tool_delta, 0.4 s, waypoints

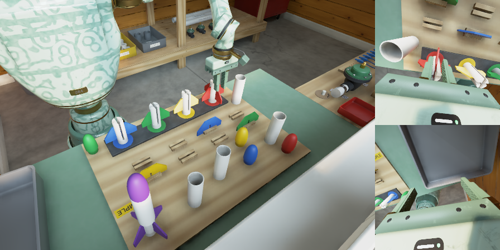R -475 371 253, 0 100 0, -90 0 -43, 110. L 126 504 698, 4 100 -6, -84 0 -54, 21. Base. Camera 620, 1 71 70, 100 -1 0

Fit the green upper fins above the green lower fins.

R500500500 L524472463498498526500 B500500500
